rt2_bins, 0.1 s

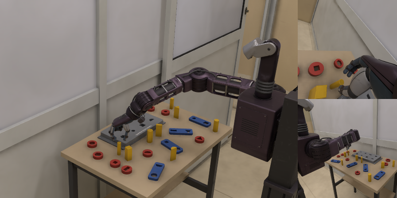R 557 201 86, 0 0 -100, 81 58 0, 28, tips 12 19 104, 20 59 105, 5 60 105, -9 34 55, -18 33 50. Base. Camera -451 1395 1051, 53 -72 -44, -79 -61 5

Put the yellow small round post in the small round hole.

0 129 128 122 128 128 128 184 129 131 127 128 126 127 128 125 127 128 128 127 129 128 127 128 128 128
